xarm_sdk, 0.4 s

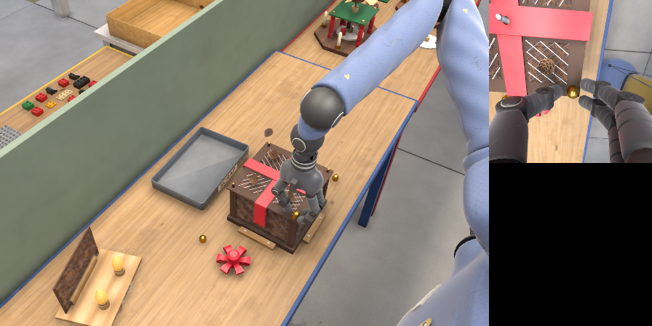R 526 -209 178, 0 0 -100, -99 -11 0, 27, tips 0 -25 177, 15 24 178, -15 25 178. Base. Camera 172 504 1161, 41 -56 -72, -79 -61 2
arm.set_servo_cartesian([526.4, -209.1, 177.9, 179.8, 0.2, -83.8])
arm.set_gripper_position(149)
arm.move_thumb(0.0, -24.7, 177.0)
arm.move_index(15.2, 24.4, 178.3)
arm.move_middle(-15.2, 24.6, 178.1)
base.move(0.0, 0.0, 0.0)

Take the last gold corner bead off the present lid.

arm.set_servo_cartesian([526.6, -206.0, 175.8, 179.8, 0.2, -83.8])
arm.set_gripper_position(7)
arm.move_thumb(0.0, -8.6, 173.3)
arm.move_index(15.2, 10.3, 175.8)
arm.move_middle(-15.2, 11.9, 176.4)
base.move(0.1, 0.1, 0.0)
